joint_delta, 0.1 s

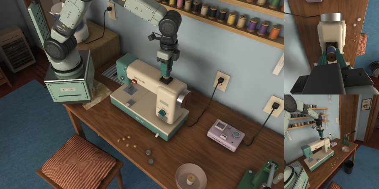R joints 24 30 1 86 0 64 14, 484 -231 347, 0 0 -100, -60 -80 -1, 30. Camera 337 -941 951, 4 69 -72, 100 -7 -2

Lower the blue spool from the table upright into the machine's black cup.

R500502500504500494500471
